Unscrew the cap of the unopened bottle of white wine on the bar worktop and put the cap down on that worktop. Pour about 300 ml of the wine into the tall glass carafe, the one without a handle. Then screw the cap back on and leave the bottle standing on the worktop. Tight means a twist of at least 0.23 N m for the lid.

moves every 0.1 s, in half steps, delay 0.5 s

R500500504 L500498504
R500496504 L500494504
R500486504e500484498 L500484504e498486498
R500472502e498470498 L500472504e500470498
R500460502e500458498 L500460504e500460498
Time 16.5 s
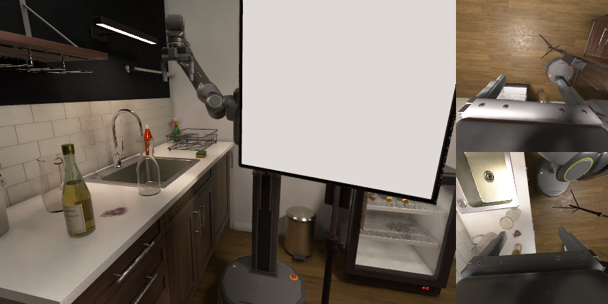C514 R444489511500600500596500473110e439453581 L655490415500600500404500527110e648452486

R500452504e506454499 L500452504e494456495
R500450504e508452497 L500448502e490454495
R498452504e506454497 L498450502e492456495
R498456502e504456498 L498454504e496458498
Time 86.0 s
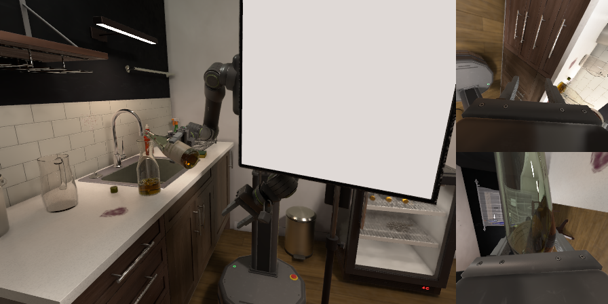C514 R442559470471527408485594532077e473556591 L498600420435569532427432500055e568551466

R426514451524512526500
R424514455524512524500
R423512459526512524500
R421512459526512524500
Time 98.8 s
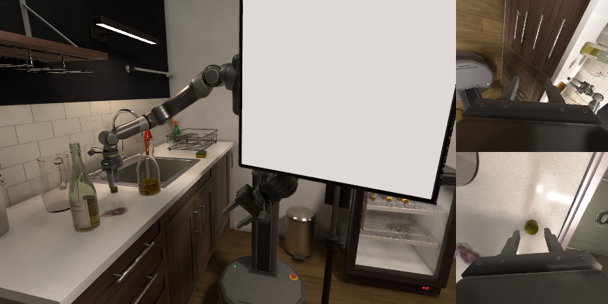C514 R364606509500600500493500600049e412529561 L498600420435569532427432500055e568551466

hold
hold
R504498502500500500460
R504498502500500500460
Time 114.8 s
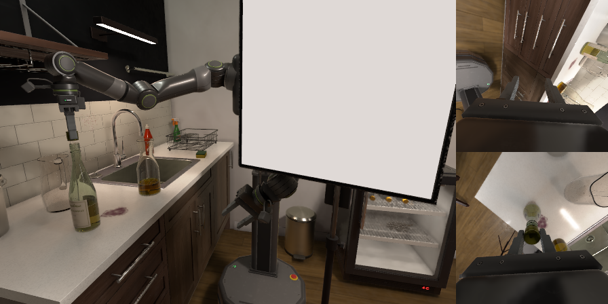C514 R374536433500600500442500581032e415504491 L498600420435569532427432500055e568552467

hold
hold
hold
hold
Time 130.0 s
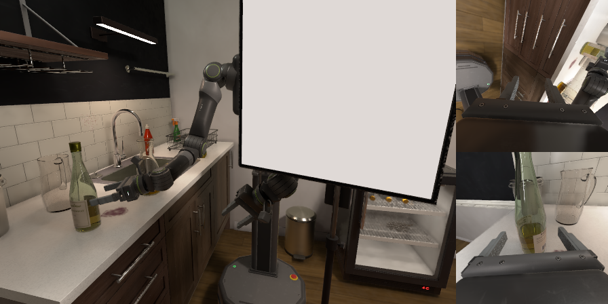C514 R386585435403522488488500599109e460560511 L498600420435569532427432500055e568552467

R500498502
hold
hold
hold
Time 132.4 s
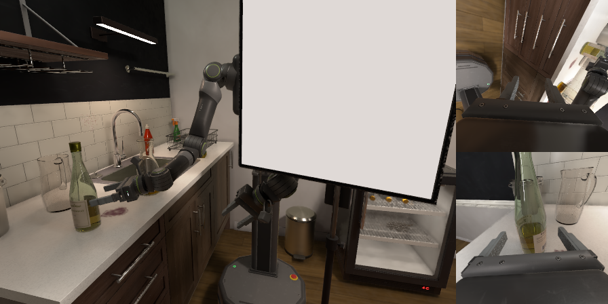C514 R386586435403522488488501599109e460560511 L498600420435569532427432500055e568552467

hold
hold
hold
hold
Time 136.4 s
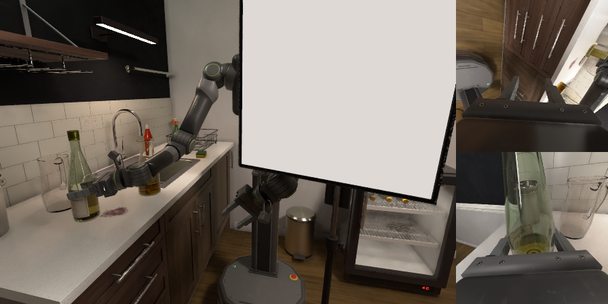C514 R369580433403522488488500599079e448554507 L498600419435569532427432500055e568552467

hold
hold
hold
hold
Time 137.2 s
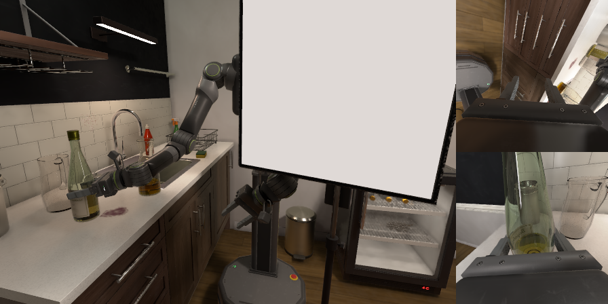C514 R369580433403521488488500599079e448554507 L498600420435569532427432500055e568552467

hold
hold
hold
hold
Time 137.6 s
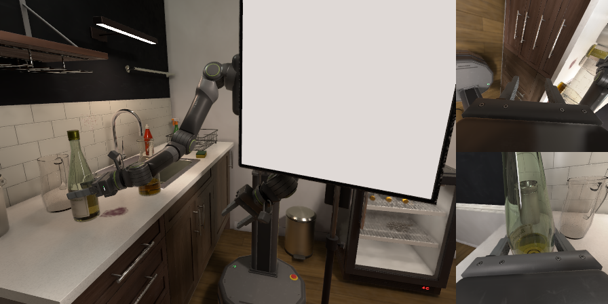C514 R369580433403521488488500599079e448554507 L498600420435569532427432500055e568552467

hold
hold
hold
R516488495502496502500
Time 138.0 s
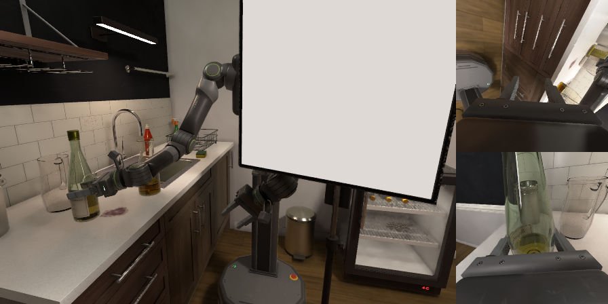C514 R369580433403521488488500599079e448554507 L498600420435569532427432500055e568552467

R531484485502492504500
R553480468501488506500
R572476456501482506500
R587476447503476506500
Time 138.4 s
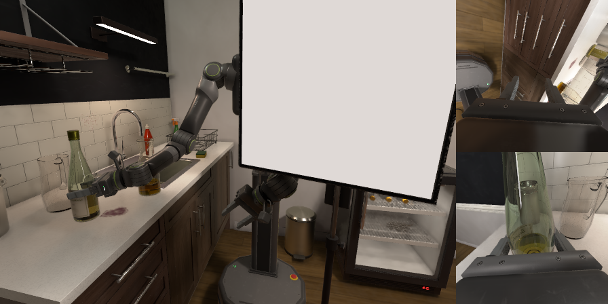C514 R369580433403521488488500599079e448554507 L498600420435569532427432500055e568552467

R591480448503476508500
R593484450503476508500
R595488450505474506500
R597494450505472506500
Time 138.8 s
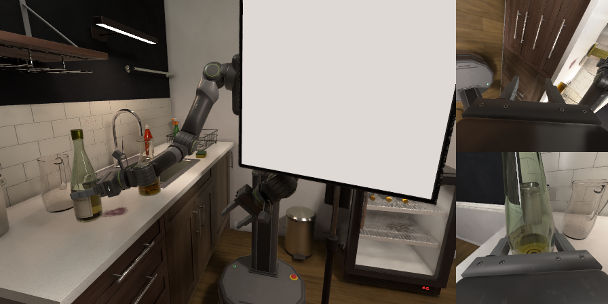C514 R377578427404519481481498598079e454556507 L498600420435569532427432500055e568552467

R598498452505472506500
R598508456507472507500
R598516458509470507500
R594530462509470507500
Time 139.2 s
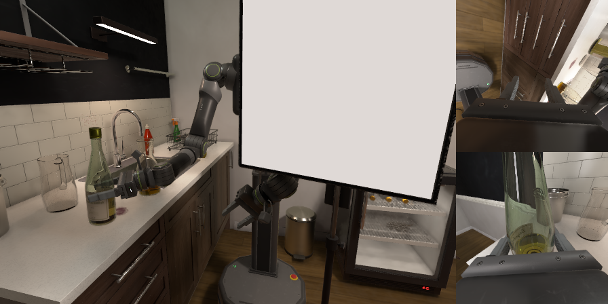C514 R396575415408515464463493593079e466560507 L498600420435569532427432500055e568552467

R589542468511470507500
R580558477516468505500
R571570486518468506500
R560582499518470506500
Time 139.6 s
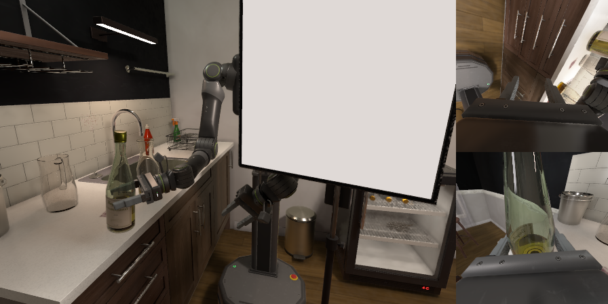C514 R417577405417513446445486582079e477561507 L498600420435569532427432500055e568552467

R554588507520472506500
R545592516524474506500
R538592525525476508500
R533592535525478510500
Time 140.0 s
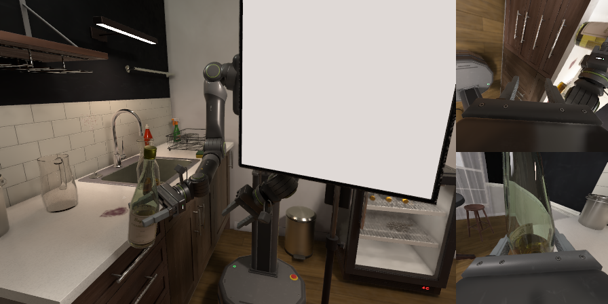C514 R435588398431515430428475565079e484562508 L498600419435569532427431500055e568552467

R532588543523480512500
R532584551523480512500
R529578561523480514500
R528566571521480518500
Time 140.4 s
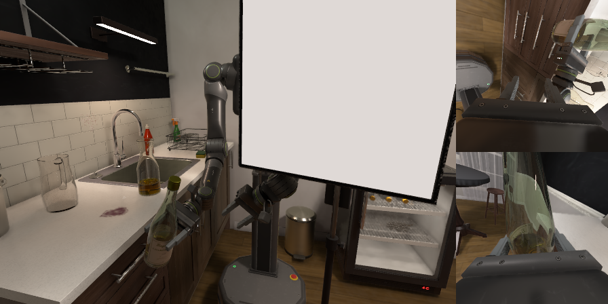C514 R445606399444523420419464547079e485563509 L498600420435569532427432500055e568552467

R529554577516482521500
R529534581510484521500
R529516579506486521500
R521502562503490516500
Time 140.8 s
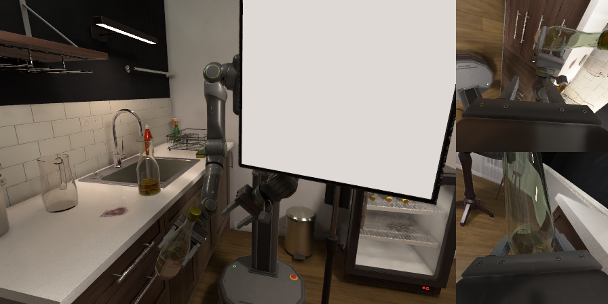C514 R453629409456534417417449523079e484564512 L498600420435569532427432500055e568552467

R513494539499494510500
R506492519499498506500
hold
hold
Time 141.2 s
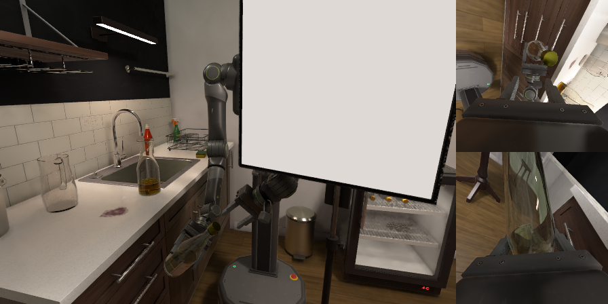C514 R459640425462537415424435506079e487568525 L498600420435569532427432500055e568552467

hold
hold
hold
hold
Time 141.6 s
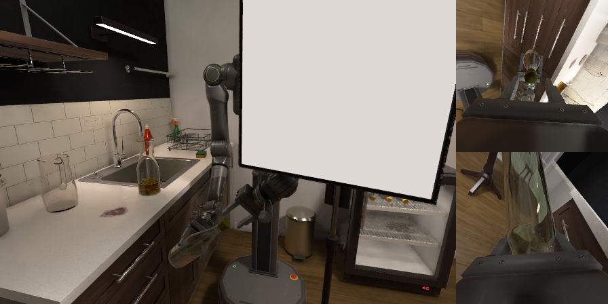C514 R461640433463535414428430502079e489568531 L498600420435569532427431500055e568551466

hold
hold
hold
hold
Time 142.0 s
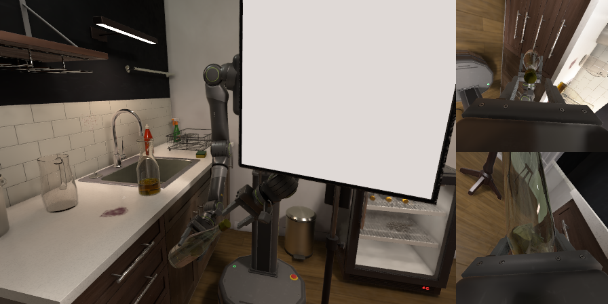C514 R461640432463535414428430502079e489568531 L498600420435569532427432500055e568552467

hold
hold
R502494502
hold
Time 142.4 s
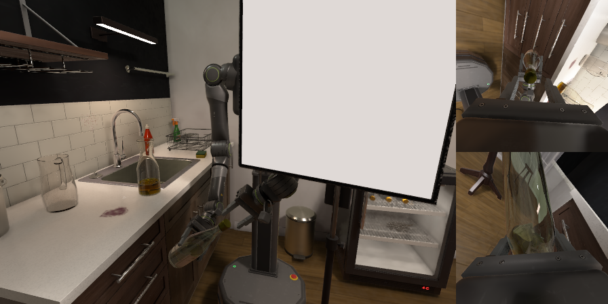C514 R461640432463535414428430502079e489568531 L498600420435569532427432500055e568551467

hold
hold
hold
hold
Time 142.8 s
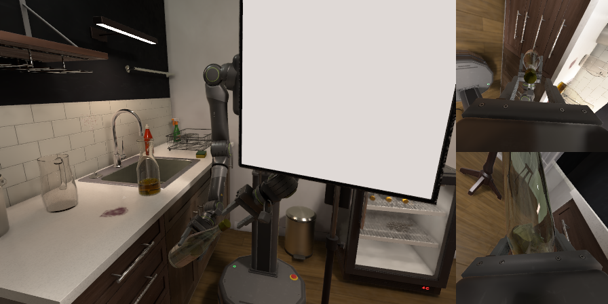C514 R461640432463535414428430502079e489568531 L498600420435569532427431500055e568551467

hold
hold
hold
hold
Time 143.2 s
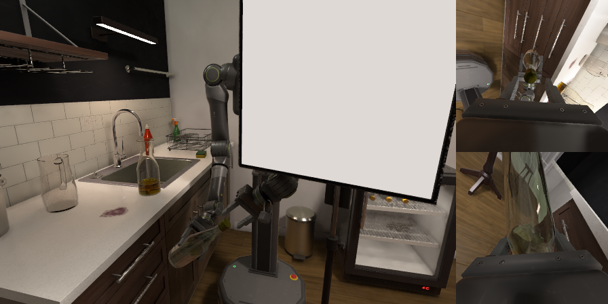C514 R461640432463535414428430502079e489568531 L498600420435569532427432500055e568551467

hold
hold
hold
hold
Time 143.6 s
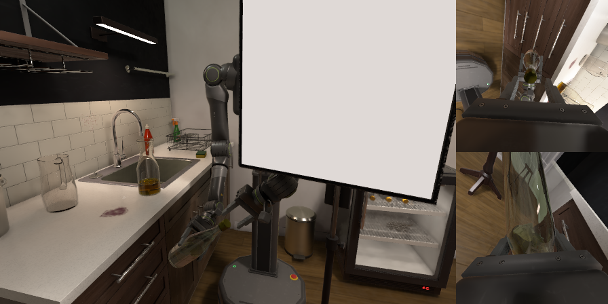C514 R461640432463535414428430502079e489568531 L498600420435569532427432500055e568551467

L499502506500500500497
L495508508500500500493
L489514511500498502500
L483520515500498502491
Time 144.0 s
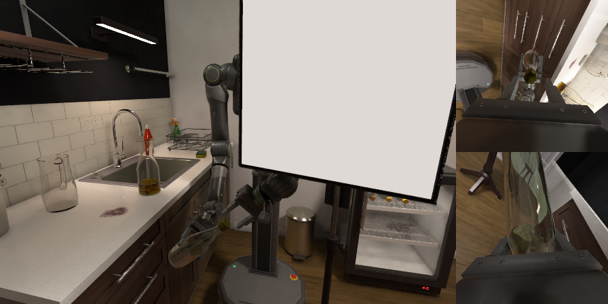C514 R461640432463535414428430502079e489568531 L498600420435569532427432500055e568551467

L480526518
L481524516
L487516515
L493508509
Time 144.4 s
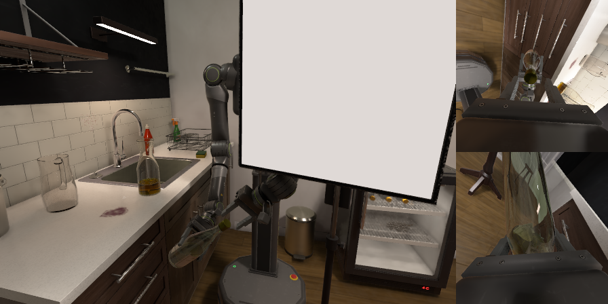C514 R461640432463535414428430502079e489568531 L497602420435569532427431500054e567551467

L499504506
hold
hold
L502496502500498500460
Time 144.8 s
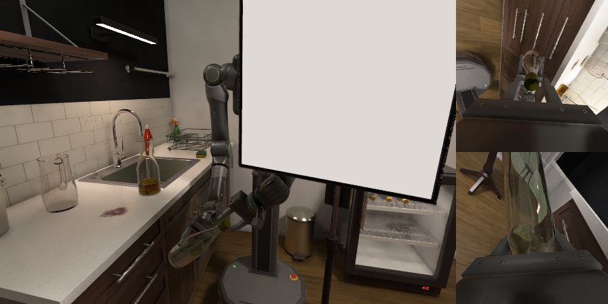C514 R461640432463535414428430502079e489568531 L492608423434568532428431499046e564550467

L502496502500498500460
L504498504500500500460
L504498504
L504498502500500502460
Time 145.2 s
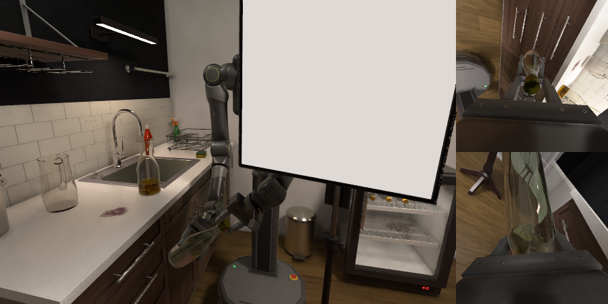C514 R461640432463535414428430502079e489568531 L492609424434568532428431499046e564550467

L502496502498500502490
L502496502498500500490
L502496502500500500490
hold
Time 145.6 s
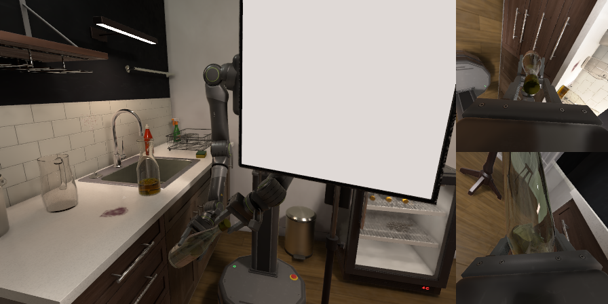C514 R461640432463535414428430502079e489568531 L491609424434568531428431498035e564550468

hold
hold
hold
hold
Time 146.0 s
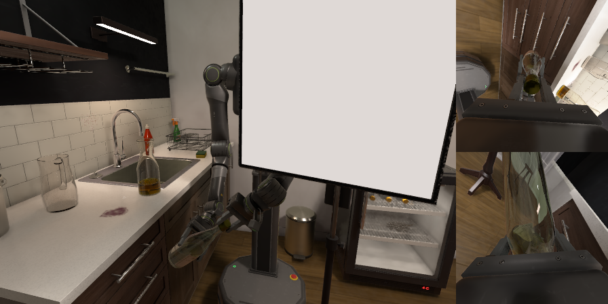C514 R461640432463535414428430502079e489568531 L491609424434569531428431499032e564550467

hold
hold
hold
hold
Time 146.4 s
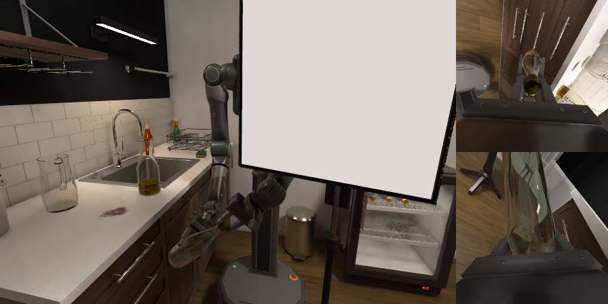C514 R461640432463535414428430502079e489568531 L491609424434568532428431499032e564550467

hold
L504496504496504504500
L504496504490510505500
L504496502485514507500
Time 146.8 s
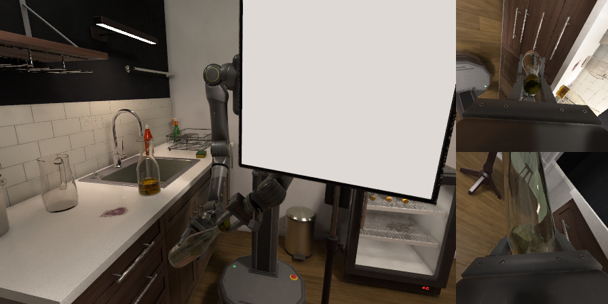C514 R461640432463535414428430502079e489568531 L491609424434568532428431499032e564550467

L502496502483516509500
L504498502483518511500
L504496502481520510500
L504496502481520508500
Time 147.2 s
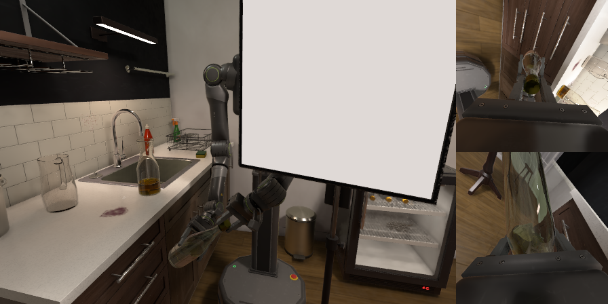C514 R461640432463535414428430502079e489568531 L492609424434568531428430502032e564551468

L504496502481518508500
L504496502481518510500
L504496502481520508500
L504496502485516507500
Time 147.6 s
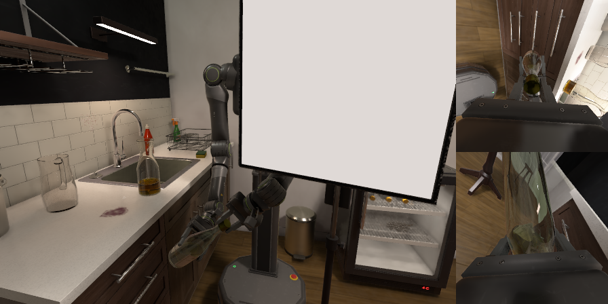C514 R461640432463535414429430502079e489568531 L491609424434568531434427520032e564550468

L504498502490512505500
L504498502492508503500
hold
hold
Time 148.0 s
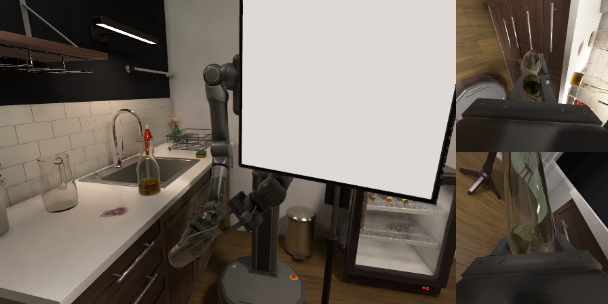C514 R461640432462535414429430503079e489568531 L491609424434568531443427539032e564550468

L504496504498502502523
hold
hold
hold
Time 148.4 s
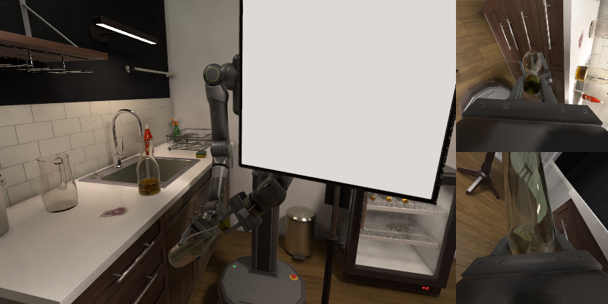C514 R461640432462534414429430504079e489568530 L491609424434568531448428546032e564550467

hold
hold
L504496502
L510490499
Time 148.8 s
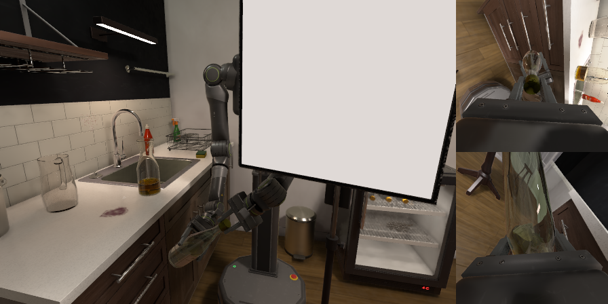C514 R461640432462535414429430503079e489568531 L491609424434568531448428547040e564550468

L518482496
R500492498 L529472492
R499490490498502498500 L535464489
R490482471497506494500 L531468489
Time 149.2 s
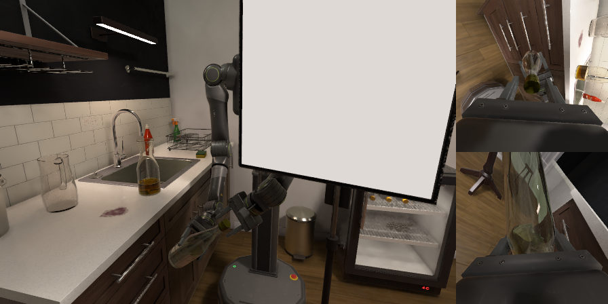C514 R461640432463535414428430502079e489568531 L492609424434568531449428547055e564550468

R482472450493508489500 L523476492
R474456429489510483500
R471442421486512481500 L504496502
R471424423481516482500
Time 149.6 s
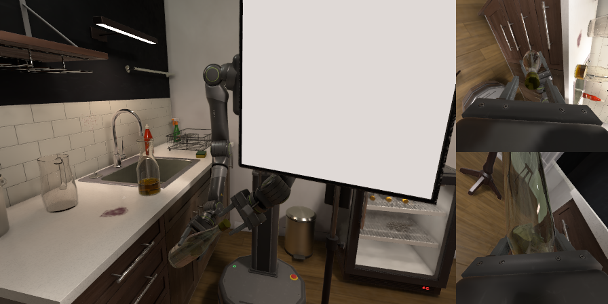C514 R461640432463535414428430503079e489568530 L496604422434568531449428547055e568552468

R471414435479518482500
R473404445477518484500
R472398455475518486500
R469392467475520488500
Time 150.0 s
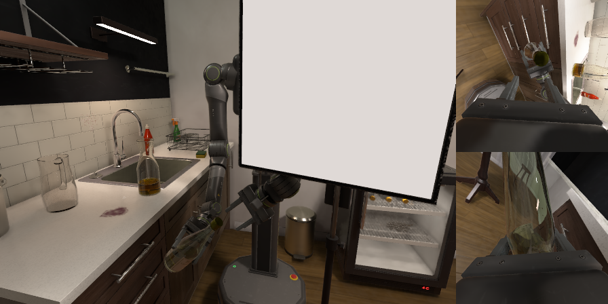C514 R456634419461534415421440512079e485566519 L500601420434568531449428547055e569553468

R464392477475522490500
R457394490475522490500
R448396501477524488500
R435406514479524488500
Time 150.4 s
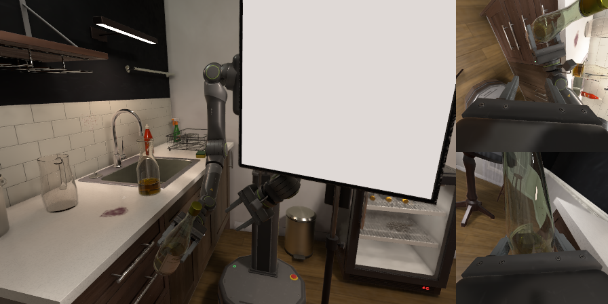C514 R449616404454527416417454531079e484564514 L500601420434568531449428547055e569553468

R424418525481524490500
R415436535483524490500
R408454542487524491500
R404472546491522489500
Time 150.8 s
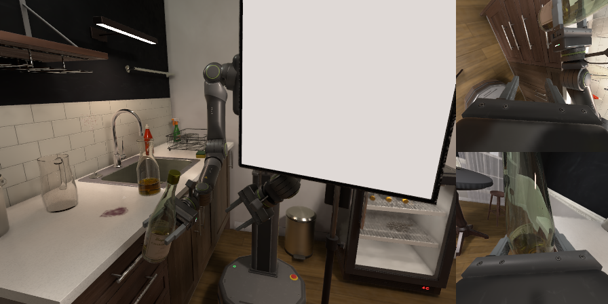C514 R440594400442517420420470552079e483564514 L500601420434568532449428547055e569553468

R403486550493520489500
R403500552493518489500
R407512552495518490500
R417522549497516492500
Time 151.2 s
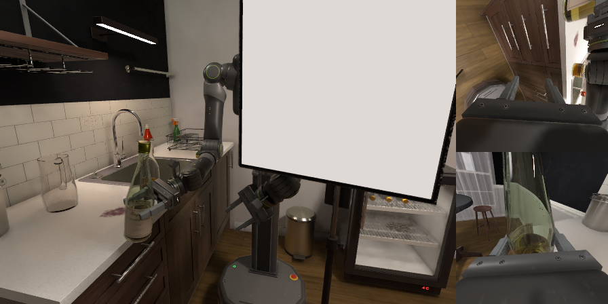C514 R422580405430514430429485569079e475564516 L499601420434568531449428547055e569553468

R434528542499512494500
R459530529498508496500
R483526517500504498500
R497516506
